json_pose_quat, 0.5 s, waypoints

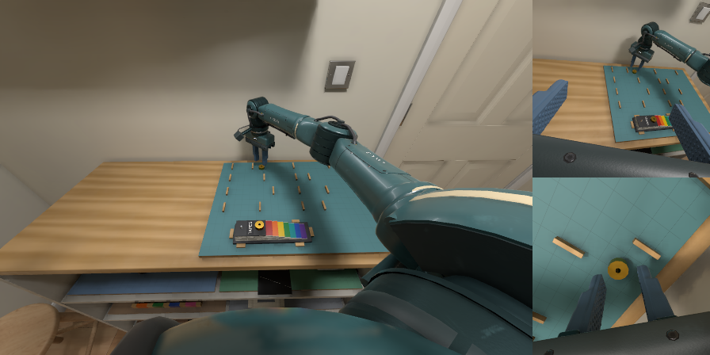R 630 -331 57, -1 -2 -100, 96 29 -1, 35. L 344 134 422, 63 -66 -41, -72 -70 3, 110. Base. Head -31 40. Camera 103 -43 467, 66 -39 -64, -51 -86 0
{"right": {"position": [0.630, -0.331, 0.057], "rotation": [0.002, 0.594, 0.804, -0.010], "gripper": 0.035}, "left": {"position": [0.344, 0.134, 0.422], "rotation": [0.224, 0.776, -0.319, 0.496], "gripper": 0.110}, "base": [0.000, 0.000, 0.000], "head": [-0.537, 0.698]}

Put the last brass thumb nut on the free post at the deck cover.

{"right": {"position": [0.626, -0.331, 0.027], "rotation": [0.004, 0.595, 0.804, -0.006]}, "head": [-0.534, 0.699]}
